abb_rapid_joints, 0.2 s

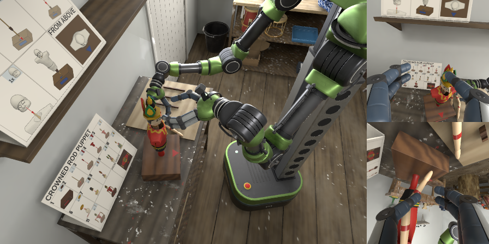R joints 0 24 71 66 -64 159, 647 -24 923, -14 78 -62, -91 -35 -23, 26, tips 0 -22 145, 12 21 146, -12 21 147. L joints 27 31 127 83 -104 78, 604 262 1307, 89 -33 -31, -35 -93 -4, 68, tips 0 43 145, 12 -42 147, -12 -42 147. Torso joints 637. Base. Camera 618 745 1877, -6 -60 -80, -99 14 -4
T_ROB_R: MoveAbsJ [0.2,24.0,71.3,66.1,-63.8,158.7], vmax, fine, tool0;
T_ROB_R: g_MoveTo 26.0;
T_ROB_R: Set_thumb [0.0,-22.2,144.9];
T_ROB_R: Set_index [11.5,20.6,146.0];
T_ROB_R: Set_middle [-11.5,21.2,146.7];
T_ROB_L: MoveAbsJ [27.4,31.2,127.0,83.4,-103.8,77.7], vmax, fine, tool0;
T_ROB_L: g_MoveTo 67.6;
T_ROB_L: Set_thumb [0.0,42.9,145.3];
T_ROB_L: Set_index [11.5,-41.7,146.7];
T_ROB_L: Set_middle [-11.5,-41.7,146.7];
Set_torso [636.5];
Set_base [0.0,0.0,0.0];

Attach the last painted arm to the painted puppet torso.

T_ROB_R: MoveAbsJ [-3.4,22.3,77.2,50.8,-66.8,155.9], vmax, fine, tool0;
T_ROB_R: g_MoveTo 28.4;
T_ROB_R: Set_thumb [0.0,-23.7,145.3];
T_ROB_R: Set_index [11.5,21.6,146.3];
T_ROB_R: Set_middle [-11.5,22.4,147.1];
T_ROB_L: g_MoveTo 68.1;
T_ROB_L: Set_thumb [0.0,43.2,145.3];
T_ROB_L: Set_index [11.5,-42.0,146.7];
T_ROB_L: Set_middle [-11.5,-42.1,146.7];
